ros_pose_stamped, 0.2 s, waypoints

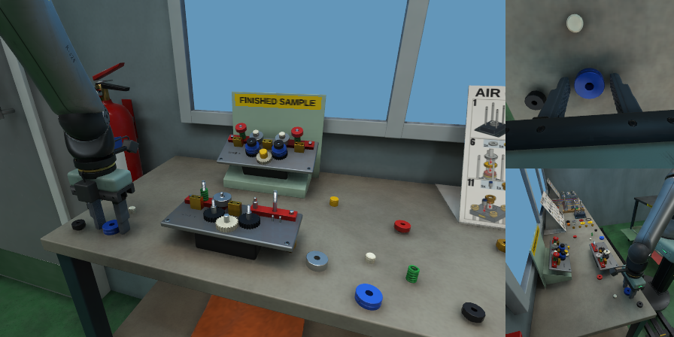R 467 293 14, 0 0 -100, 0 -100 0, 51. Base. Camera 92 -137 345, 87 29 -39, 31 -95 -1
pose: {position: {x: 0.4669, y: 0.2932, z: 0.0141}, orientation: {x: 1.000, y: 0.001, z: 0.002, w: 0.002}}
gripper: {position: 0.0508}
base: {forward: 0.0000, left: 0.0000, turn_left: 0.000}

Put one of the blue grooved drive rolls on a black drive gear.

pose: {position: {x: 0.4669, y: 0.2932, z: 0.0143}, orientation: {x: 1.000, y: 0.001, z: 0.002, w: -0.001}}
base: {forward: 0.0000, left: -0.0001, turn_left: 0.000}
